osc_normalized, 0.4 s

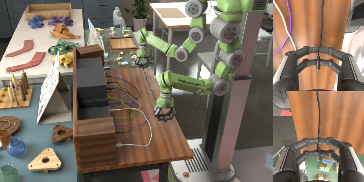R 355 -416 36, 0 0 -100, 100 0 0, 0, tips 18 -7 130, 18 5 130, -18 11 129, -18 -11 129. L 360 217 36, 0 0 -100, -100 3 0, 0, tips 18 8 130, 18 -6 130, -18 -11 129, -18 11 129. Base. Camera 749 1472 1022, -15 -84 -53, -98 18 1

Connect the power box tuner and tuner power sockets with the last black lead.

[0.000, 0.000, 0.000, 0.000, 0.000, 0.000, 1.00, 0.000, 0.000, 0.000, 0.000, 0.000, 0.000, 0.000, 0.000, 0.000, 0.000, 0.000, 0.000, 0.000, 0.000, 0.000, 0.000, 0.000, 0.000, 1.00, 0.000, 0.000, 0.000, 0.000, 0.000, 0.000, 0.000, 0.000, 0.000, 0.000, 0.000, 0.000, 0.058, 0.000, -0.001]
